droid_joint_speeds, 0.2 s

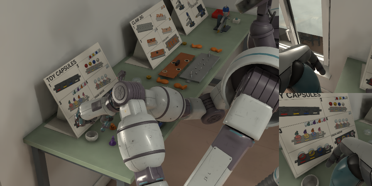R joints 52 7 -49 108 -18 -107 107, 696 64 91, 41 26 -87, 53 -85 0, 43, tips 21 15 153, 22 101 155, 8 54 93. L joints 40 37 -11 135 23 -97 79, 636 240 228, 30 -39 -87, -79 -62 0, 40, tips 22 -17 153, 22 -99 155, 8 -54 92. Torso joints 481. Camera -48 1286 1113, 36 -77 -53, -91 -42 -1

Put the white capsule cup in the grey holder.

[0.00, -0.07, 0.01, -0.33, -0.02, 0.27, 0.07, 0.64, 0.000, 0.000, 0.000, 0.000, 0.000, 0.000, 0.000, 0.000, 0.000, 0.00, 0.00, -0.01, 0.00, 0.00, -0.01, 0.00, 0.67, 0.000, 0.000, 0.000, 0.000, 0.000, 0.000, 0.000, 0.000, 0.000, 0.000]
